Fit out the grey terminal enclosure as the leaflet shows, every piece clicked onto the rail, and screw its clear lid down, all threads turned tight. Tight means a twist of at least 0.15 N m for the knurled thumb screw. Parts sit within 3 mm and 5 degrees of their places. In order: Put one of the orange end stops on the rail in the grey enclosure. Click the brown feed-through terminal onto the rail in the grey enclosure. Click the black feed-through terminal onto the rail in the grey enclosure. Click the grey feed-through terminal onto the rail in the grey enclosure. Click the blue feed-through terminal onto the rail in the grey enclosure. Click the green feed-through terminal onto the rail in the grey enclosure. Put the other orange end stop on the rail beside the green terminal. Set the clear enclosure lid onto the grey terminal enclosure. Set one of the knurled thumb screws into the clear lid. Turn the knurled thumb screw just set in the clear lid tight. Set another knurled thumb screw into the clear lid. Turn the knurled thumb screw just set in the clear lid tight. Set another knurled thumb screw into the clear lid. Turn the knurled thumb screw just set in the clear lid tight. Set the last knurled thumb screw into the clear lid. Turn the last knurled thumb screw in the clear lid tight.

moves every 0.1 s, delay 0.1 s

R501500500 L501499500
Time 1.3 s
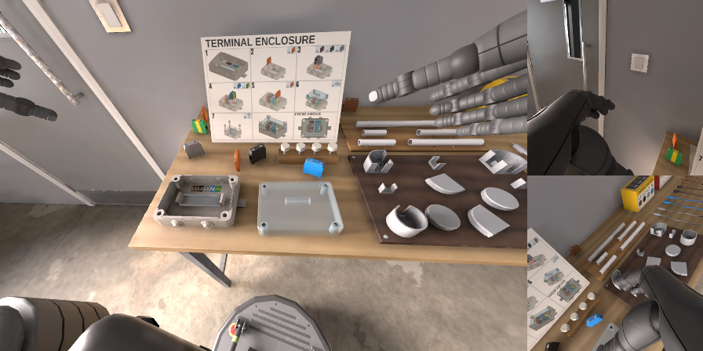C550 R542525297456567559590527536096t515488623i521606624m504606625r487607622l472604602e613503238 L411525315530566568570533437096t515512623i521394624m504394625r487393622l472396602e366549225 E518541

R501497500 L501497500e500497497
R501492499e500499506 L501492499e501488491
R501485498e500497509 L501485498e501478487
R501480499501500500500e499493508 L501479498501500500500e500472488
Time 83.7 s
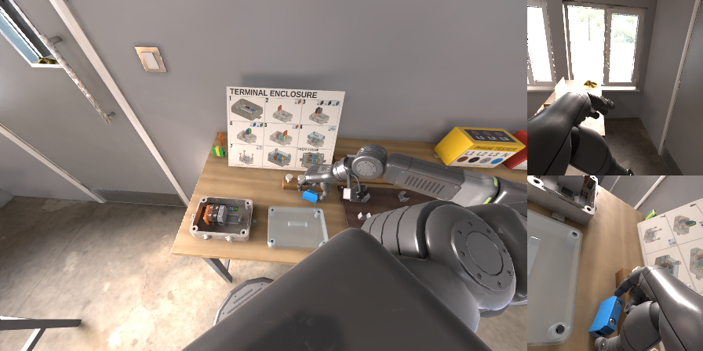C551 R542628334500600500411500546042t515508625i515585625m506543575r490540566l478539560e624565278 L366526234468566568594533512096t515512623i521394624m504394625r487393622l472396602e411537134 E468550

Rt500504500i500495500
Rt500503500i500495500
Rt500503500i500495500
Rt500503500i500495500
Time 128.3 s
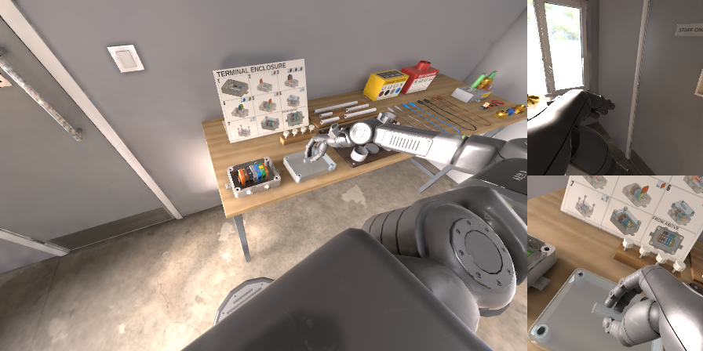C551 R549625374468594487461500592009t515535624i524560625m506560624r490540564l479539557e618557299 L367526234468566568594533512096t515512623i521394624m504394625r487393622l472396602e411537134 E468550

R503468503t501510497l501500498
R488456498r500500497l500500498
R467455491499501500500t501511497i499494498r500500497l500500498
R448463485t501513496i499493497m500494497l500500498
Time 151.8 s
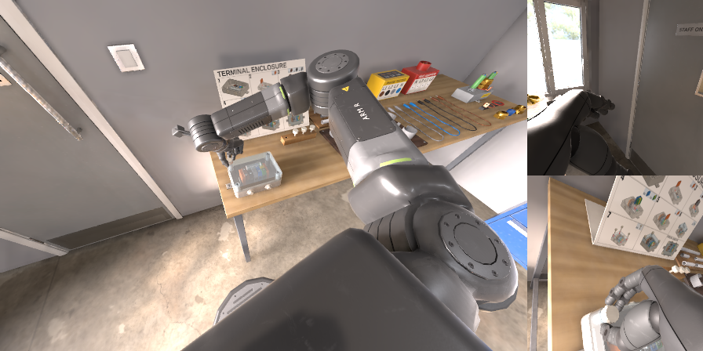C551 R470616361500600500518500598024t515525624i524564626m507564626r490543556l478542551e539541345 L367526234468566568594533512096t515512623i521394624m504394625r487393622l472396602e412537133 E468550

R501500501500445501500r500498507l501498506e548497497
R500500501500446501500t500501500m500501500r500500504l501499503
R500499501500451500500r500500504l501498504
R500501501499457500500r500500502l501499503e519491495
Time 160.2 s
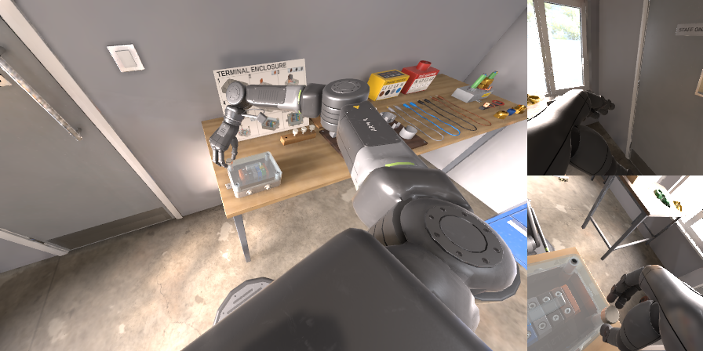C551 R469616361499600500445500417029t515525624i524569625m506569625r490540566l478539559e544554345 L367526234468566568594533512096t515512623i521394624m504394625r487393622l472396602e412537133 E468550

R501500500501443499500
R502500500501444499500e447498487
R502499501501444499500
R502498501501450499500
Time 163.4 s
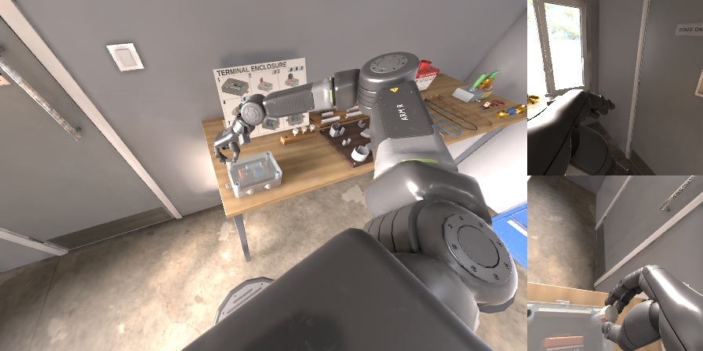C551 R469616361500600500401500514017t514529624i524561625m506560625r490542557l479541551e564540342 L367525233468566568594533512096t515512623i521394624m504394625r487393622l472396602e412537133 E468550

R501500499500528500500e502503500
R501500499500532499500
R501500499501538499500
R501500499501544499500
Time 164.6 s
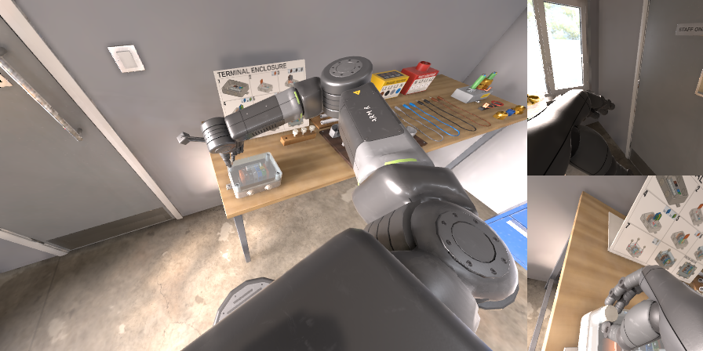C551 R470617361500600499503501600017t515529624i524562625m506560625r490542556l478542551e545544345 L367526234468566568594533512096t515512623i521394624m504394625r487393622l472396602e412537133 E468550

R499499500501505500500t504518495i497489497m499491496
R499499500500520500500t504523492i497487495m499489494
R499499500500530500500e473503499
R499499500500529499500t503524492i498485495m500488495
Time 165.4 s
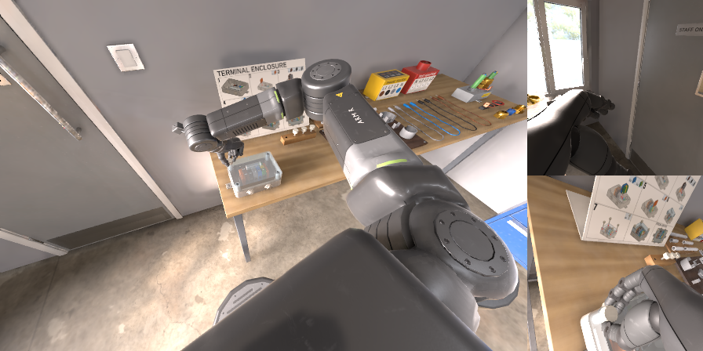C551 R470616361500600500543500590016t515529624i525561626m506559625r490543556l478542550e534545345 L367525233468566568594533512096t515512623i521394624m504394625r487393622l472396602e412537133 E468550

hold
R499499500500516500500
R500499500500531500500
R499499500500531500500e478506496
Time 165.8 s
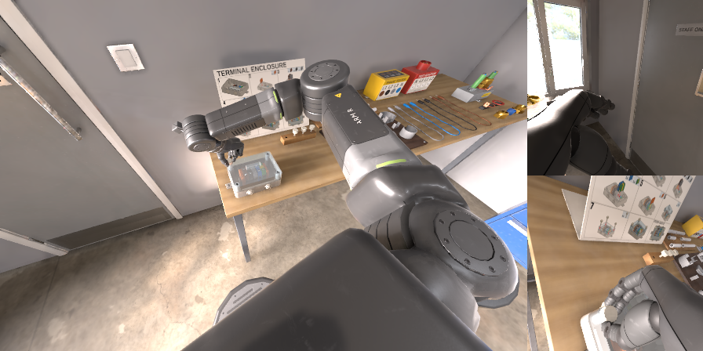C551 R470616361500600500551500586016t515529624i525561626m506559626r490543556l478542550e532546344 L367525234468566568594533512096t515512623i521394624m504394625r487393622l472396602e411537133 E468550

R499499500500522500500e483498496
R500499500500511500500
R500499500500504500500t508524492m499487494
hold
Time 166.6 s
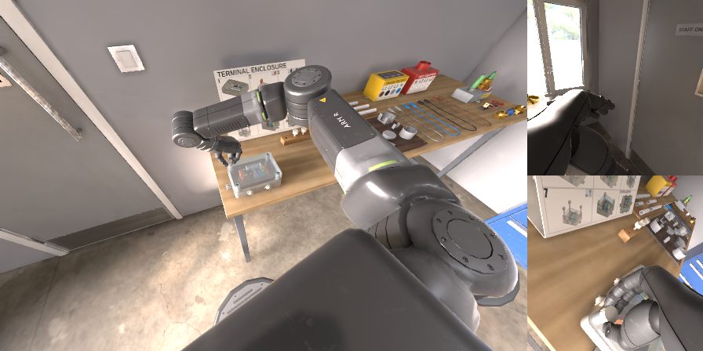C551 R470617361500600500580500561016t513529624i525560626m506559626r490543556l478542550e524546343 L367526234468566568594533512096t515512623i521394624m504394625r487393622l472396602e412537133 E468550

R500499500500523500500t510524492
R500499499500519500500e490499496
R500499500500515501500t513524492m499486493e490493496
R500499501500508500500
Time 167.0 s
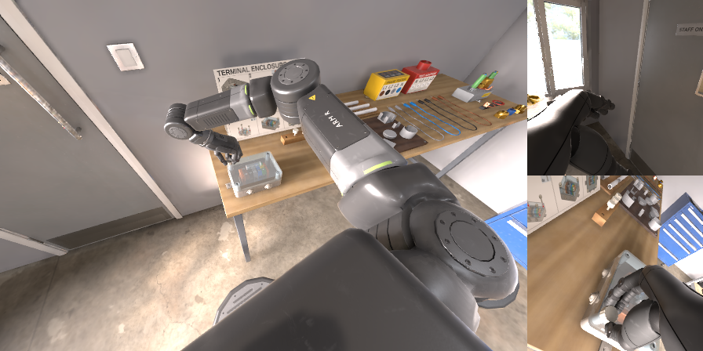C551 R470616361500600500595500532014t510530624i525560626m506559626r490543556l478542550e518544340 L367525233468566568594533512096t515512623i521394624m504394625r487393622l472396602e412537133 E468550

R500499501500503500500t514524491i496486494
hold
Rt516524491i496485494
hold
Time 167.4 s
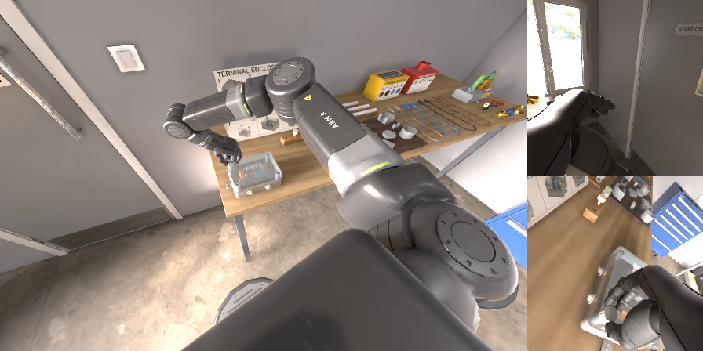C551 R470617361500600500597500525014t510531624i525561625m506559625r490543556l478542550e516543340 L367526234468566568594533512096t515512623i521394624m504394625r487393622l472396602e412537133 E468550

Rt508512497i498492497m500494497
R500498501t499500500i500499500m500500501
Rt500499500i500501500m500501500
R500498502t500498500i500501500m500501500
R501498501t501498500i499502500m500502499
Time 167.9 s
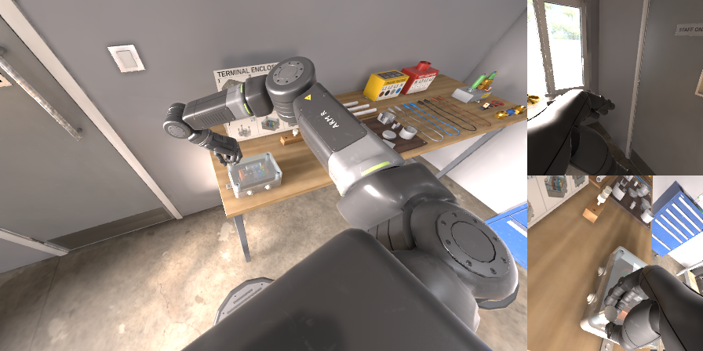C551 R470617361500600500597500525017t509529624i526563626m506561626r490543556l478542550e516543340 L367526234468566568594533512096t515512623i521394624m504394625r487393622l472396602e412537133 E468550

R501498501t501497500i500502500m500502499
R505491504500496500500t503493500i499509499m500511499r500498503l500499503
R512479510500489500500t504491500i499511499m500513499r500497504
R525475520500476500500t504493500i499509500m500510500r500498507l501498506
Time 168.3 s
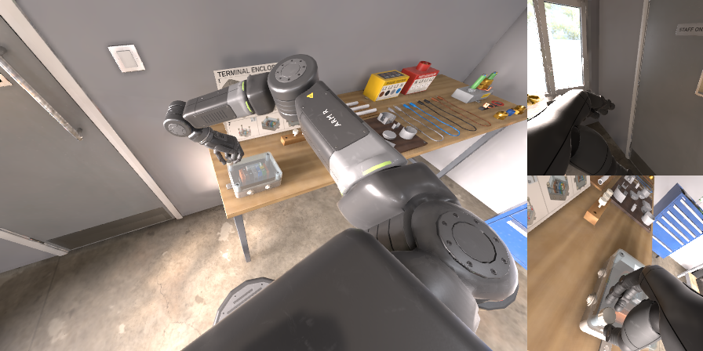C551 R471614362500600500596500529028t511524624i525568625m506567625r490542558l478541552e518542340 L367526234468566568594533512096t515512623i521394624m504394625r487393622l472396602e412537133 E468550

R537482530499463500500i499504500l501499503e554474508
R546491537499455500500r500500504e568480507
R548495539500452500500r500500502l500500502e578485502
R548497538500451500500r500500502
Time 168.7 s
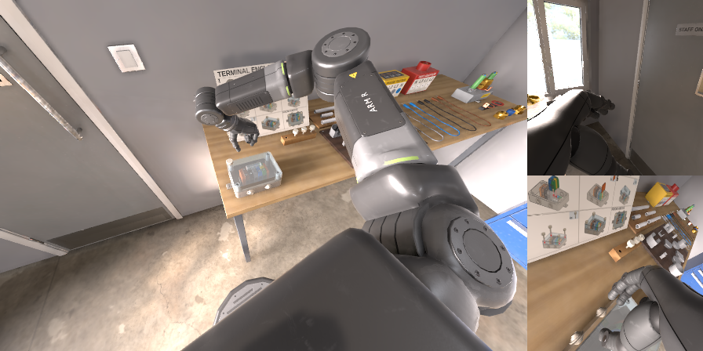C551 R486607374500600500568500573040t514519624i524574625m506574625r490540564l479540556e538533343 L367526234468566568594533512096t515512623i521394624m504394625r487393622l472396602e412537133 E468550

R547498538500450500500t501500500r500500502e587509490
R545499537500452500500l500500502e582518484
R543500536500456500500
R540500534500459500500
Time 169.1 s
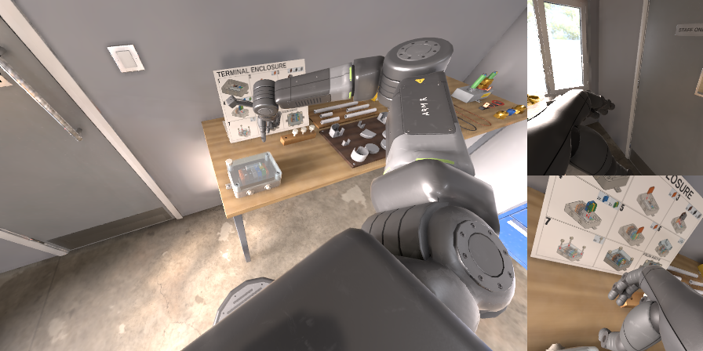C551 R504607389500600499505501600040t515519624i524574625m506574625r490540566l478539558e571535340 L367526234468566568594533512096t515512623i521394624m504394625r487393622l472396602e411537133 E468550

R535501529500464501500l501500501
R530502526500469501500
R527504524500471500500
R525505523501472500500
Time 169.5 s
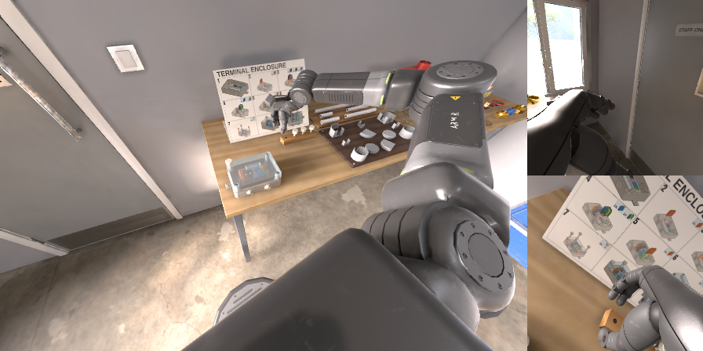C551 R518607401500600499457501590040t515519624i524574625m506574625r490540566l479539560e588541332 L367526234468566568594533512096t515512623i521394624m504394625r487393622l472396602e411537133 E468550

R525506522501473500500
R524506522501474500500
R524507521500473500500e493520506 Le500500500
R523509521500472500500e485526510
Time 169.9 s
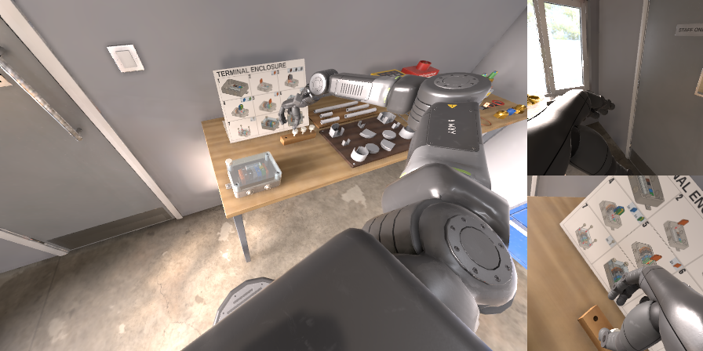C551 R529610410500600500427500568040t515519624i524574625m506574625r490540566l479539560e590545332 L367526234468566568594533512096t515512623i521394624m504394625r487393622l472396602e411537133 E468550

R524511521500472500500
R517509515501479501500
R507504507501489501500
R501500502
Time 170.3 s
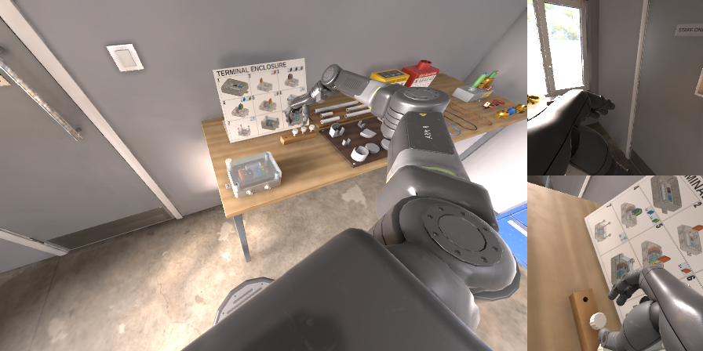C551 R537613416499600500409499541040t515519624i524574625m506574625r490540566l479539560e582554336 L367525233468566568594533512096t515512623i521394624m504394625r487393622l472396602e411537133 E468550

hold
hold
hold
R500502501
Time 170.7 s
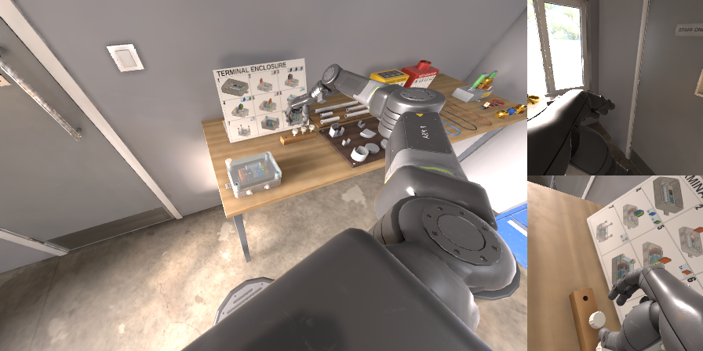C551 R537613417499600500408499540040t515519624i524574625m506574625r490540566l479539560e581554337 L367525234468566568594533512096t515512623i521394624m504394625r487393622l472396602e411537133 E468550

R500511500500500499500i500499500
R500521500t500506500i500498500m500497500l500500499
R500524500t500501500m500498500l500499500
R500520500t500502500
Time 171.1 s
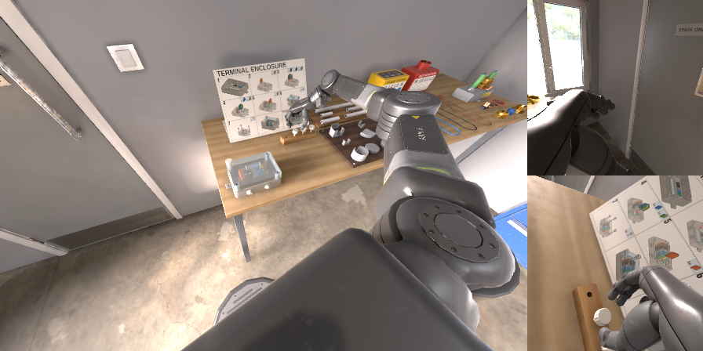C551 R538619416500600500408500540037t515521624i524573625m506573625r490540566l479539559e581556337 L367525234468566568594533512096t515512623i521394624m504394625r487393622l472396602e411537133 E468550

R499512500t501511498i499494499m500494498r500500498l500500499
Rt500501500i500499500m500499500r500499500l500501500
Rt501509499i500495500m500495499r500500499l500501499
Rt499495501i501501501m501502501r500500501l500500501
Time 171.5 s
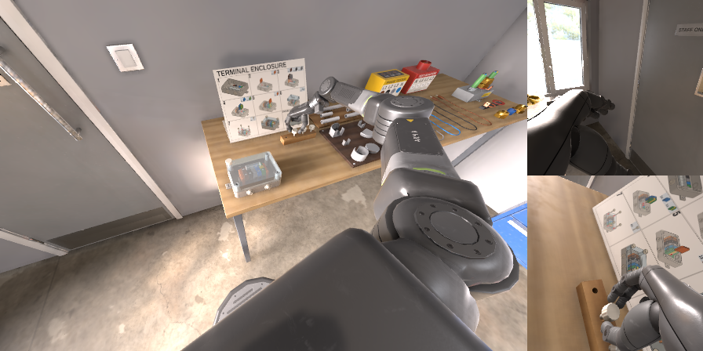C551 R538623416500600500408500540028t515526623i523570625m506569624r490540565l479539559e580559337 L367525234468566568594533512096t515512623i521394624m504394625r487393622l472396602e411537133 E468550

hold
Ri500502500
Rt500501501i500497500m500498501
Rt500504500i500495500m500495500
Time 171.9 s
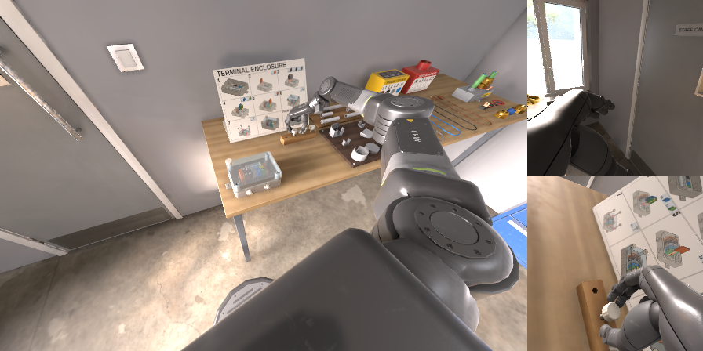C551 R538623416500600500408500540032t515523624i524570625m507571625r490540566l478539560e580559337 L367525234468566568594533512096t515512623i521394624m504394625r487393622l472396602e411537133 E468550

Rt500505500
Rt500505500i500495500m500494500
Rt500504500i500495500m500495500
Rt500504500i500494500m500495500
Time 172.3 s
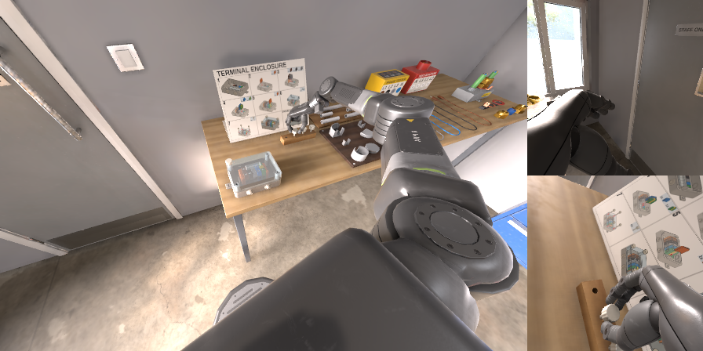C551 R538623416500600500408500540021t515528624i524564626m507564625r490540566l478539560e580559337 L367525234468566568594533512096t515512623i521394624m504394625r487393622l472396602e411537133 E468550

Rt500501500i500499500m500499500
Rt501508498i499497499m499497499r500500499l501500499
Rt501515496i498495498m499495498r500500497l501500497
Rt502518494i498492497m499492496
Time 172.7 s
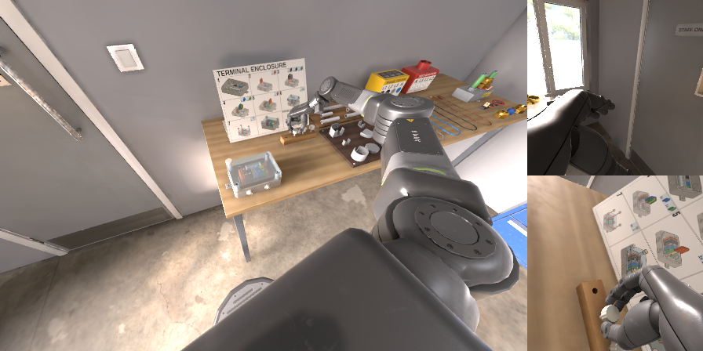C551 R538623416500600500408500540019t515529625i524563626m506563626r490540565l479539559e580559337 L367525234468566568594533512096t515512623i521394624m504394625r487393622l472396602e411537133 E468550

R500498501i499491497r500500497
R500487501t501517495i499489497m500491497r500500497l501500498
R498474499500499500500l501501498
R496463494500489500500i498490497r500500497l501501498
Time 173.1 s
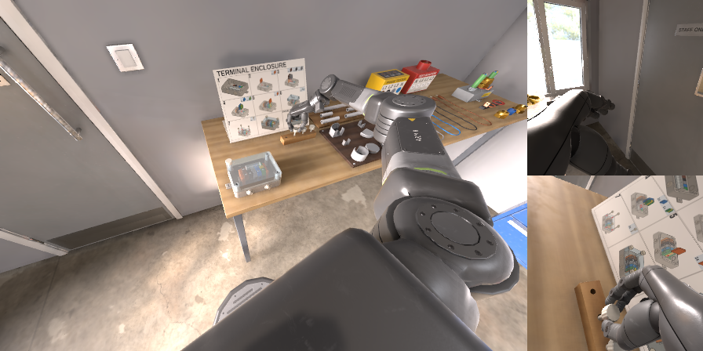C551 R538620416500600500408500540017t515530624i524562626m506562625r490540562l479539556e580558337 L367525234468566568594533512096t515512623i521394624m504394625r487393622l472396602e411537133 E468550

R494458487500477500500r500500497l500500498e494483503
R491462478500465499500
R488471470499458499500r500501497l500500498
R486479464499454500500
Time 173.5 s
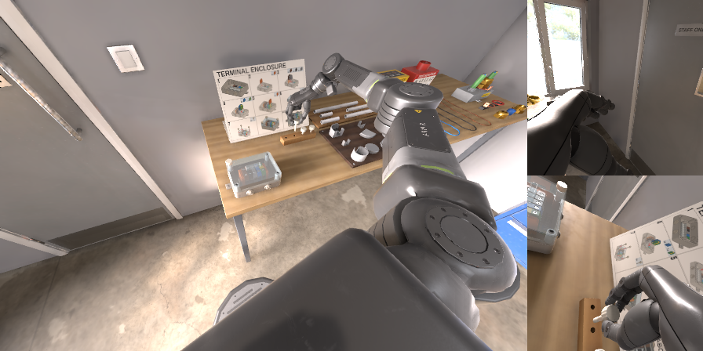C551 R535605410501600501400501504017t515530624i524562626m506561626r490540559l479540554e579552338 L367526234468566568594533512096t515512623i521394624m504394625r487393622l472396602e411537133 E468550

R485484462499453500500
R485487460499452500500r500501499l500501499e486493506
R484491459499453500500e489493505
R484494459499453500500e491495503
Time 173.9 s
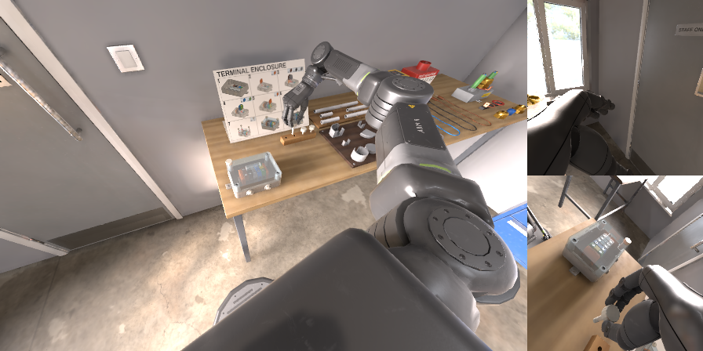C551 R530599394500600501418501442017t515530624i524562626m506561626r490541557l479541552e574550340 L367526234468566568594533512096t515512623i521394624m504394625r487393622l472396602e411537133 E468550

R484497458499452500500r499501499l500501499e492498503
R484498458498452500500e492498502
R484502458498453499500e491499503
R484503459499453499500e491496503
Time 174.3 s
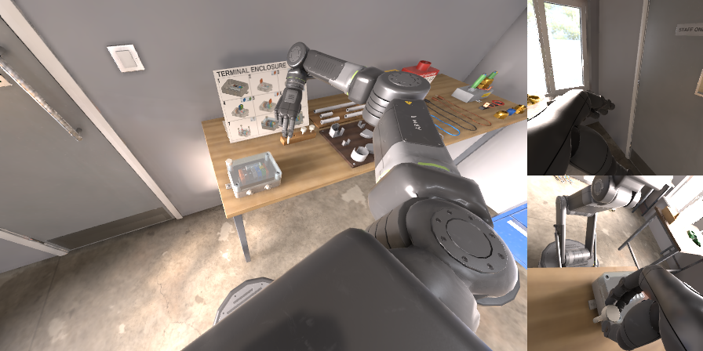C551 R524598377500600501472501404017t515530624i524562626m506561626r490542556l478542551e571548341 L367526234468566568594533512096t515512623i521394624m504394625r487393622l472396602e411537133 E468550

R484504459499453500500e491487502 Le500500501
R485506459499454500500e489477501
R486507461499456500500e487481502
R487507465499460500500e486486502
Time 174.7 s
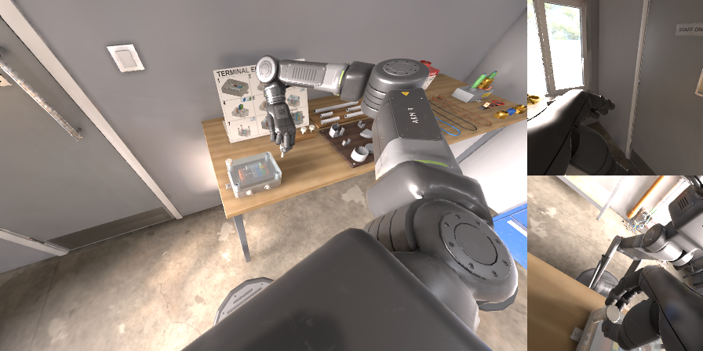C551 R517599360500600501538501407017t515530624i524562626m506561626r490542556l478542551e568543342 L367526234468566568594533512096t515512623i521394624m504394625r487393622l472396602e412537133 E468550

R490507472499467500500e486489502
R495505484499481500500e491492501
R498502495499493500500
hold
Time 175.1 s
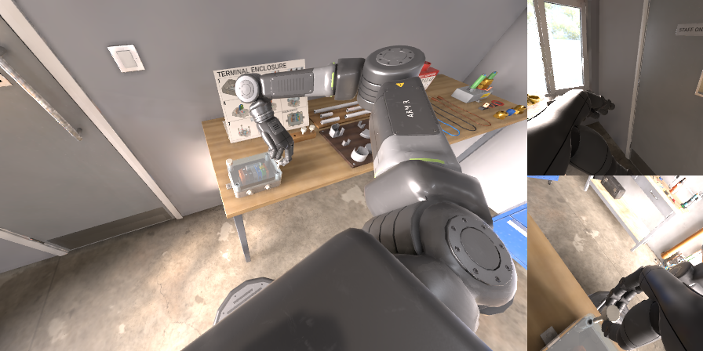C551 R514602351500600500570500429017t515530624i524562626m506561626r490542556l478542551e563538343 L367526234468566568594533512096t515512623i521394624m504394625r487393622l472396602e412537133 E468550

hold
hold
R500503501499500499500
R500506501498500498500t501516495i499491497m500493496r500501500
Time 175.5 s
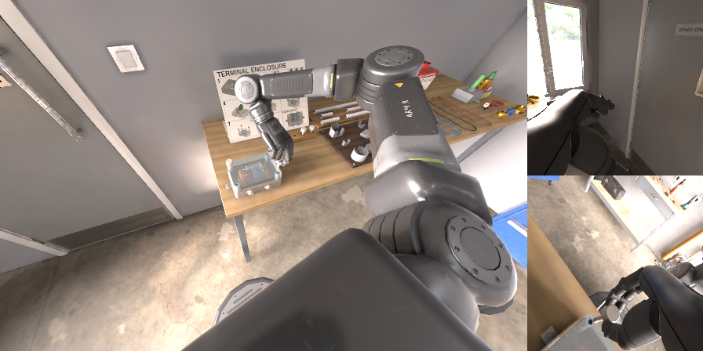C551 R514602351501600500570499429017t515530624i524562626m506561626r490542556l478542551e563538343 L367526234468566568594533512096t515512623i521394624m504394625r487393622l472396602e412537133 E468550

R500508501498500498500m500493497
R500508501t501515496i499492497
R500509501
R500510501
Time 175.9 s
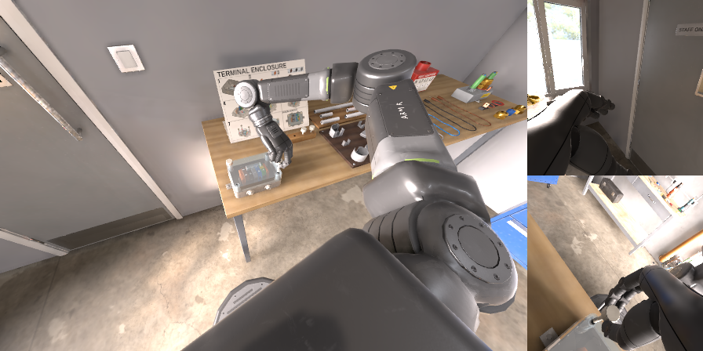C551 R514606351503600498570496429017t515530624i524562625m506562625r490543556l478542551e561540343 L367526234468566568594533512096t515512623i521394624m504394625r487393622l472396602e412537133 E468550

R500514501500500501500
R500516501501500501500
R501516500501500501500
R501514500501500501500
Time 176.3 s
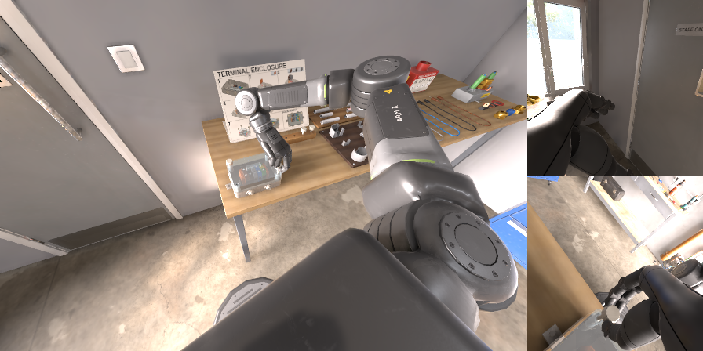C551 R514612351502600499570498429017t515529624i524562625m506561625r490543556l478542551e561543344 L367526234468566568594533512096t515512623i521394624m504394625r487393622l472396602e412537133 E468550

R501510500501500502500
R500507501501502501500
R500503501501510500500e502499499
R500501501500520500500
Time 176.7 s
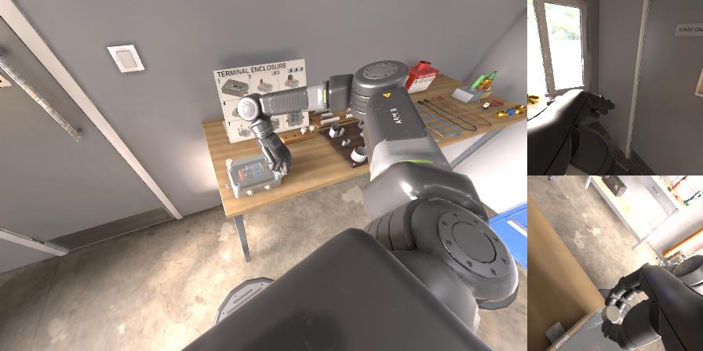C551 R514616351501600500569500427017t514529624i524561625m506561625r490543556l478542551e562545344 L367526234468566568594533512096t515512623i521394624m504394625r487393622l472396602e412537133 E468550

R500501501500535501500
R500501501500547500500e524505495
R500501501500553500500
R500501501500554500500e536503489
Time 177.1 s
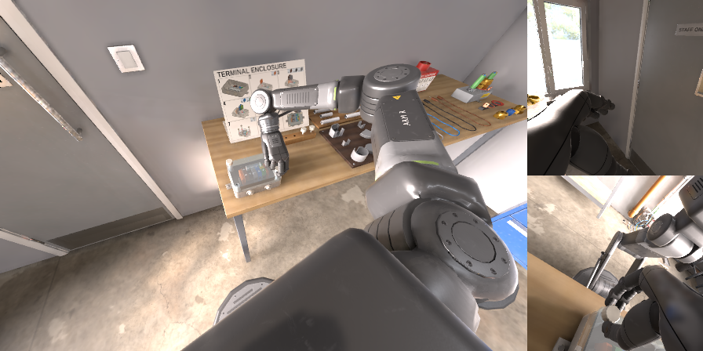C551 R514616351501600500523500403017t514529624i525561625m506561625r490543556l478542551e567546343 L367526234468566568594533512096t515512623i521394624m504394625r487393622l472396602e412537133 E468550

R500500501500554500500
R500500501500554500500
R500501501500554501500e544502477
R501500501500554501500
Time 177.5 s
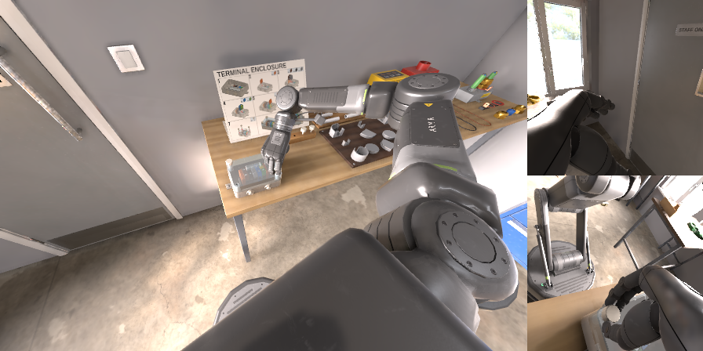C551 R514616351501600500449500414017t514529624i525561625m506561625r490543556l478542551e582547337 L367526234468566568594533512096t515512623i521394624m504394625r487393622l472396602e412537133 E468550

R501500501500554500500
R501501501500553500500
R500500501501548500500t504515496m500493497
R500500501501544500500
